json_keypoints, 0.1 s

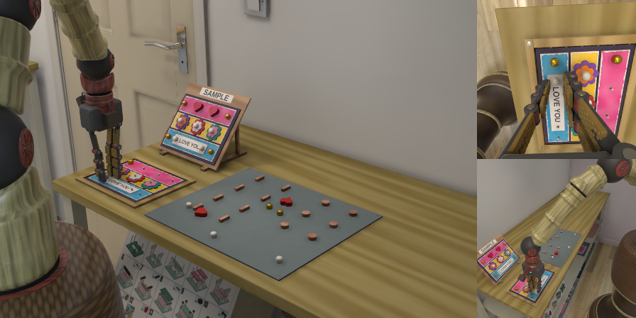R 272 632 26, 0 1 -100, 89 45 0, 23. Base. Camera 83 -966 716, 29 87 -39, 95 -32 -3
{"arm": {"points": [272.0, 631.6, 146.0, 252.8, 623.0, 26.0, 290.9, 642.0, 26.1]}, "base": [0.0, 0.0, 0.000]}

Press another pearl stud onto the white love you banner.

{"arm": {"points": [271.0, 630.4, 146.2, 249.6, 620.7, 26.1, 292.5, 642.1, 26.3]}, "base": [-0.1, -0.1, 0.000]}
